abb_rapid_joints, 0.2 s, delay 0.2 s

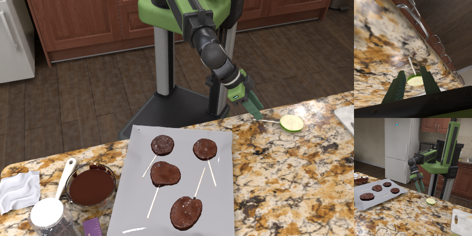R joints -43 37 37 -75 -71, 407 532 49, -20 60 -77, -95 -32 0, 34. Torso joints 657. Camera 1244 687 867, -60 -33 -73, -48 88 0
MoveAbsJ [-42.8,36.7,36.7,-74.8,-70.7], vmax, fine, tool0;
g_MoveTo 34.1;
Set_torso [657.0];

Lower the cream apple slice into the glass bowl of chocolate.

MoveAbsJ [-42.5,35.6,37.4,-74.7,-71.1], vmax, fine, tool0;
Set_torso [644.7];
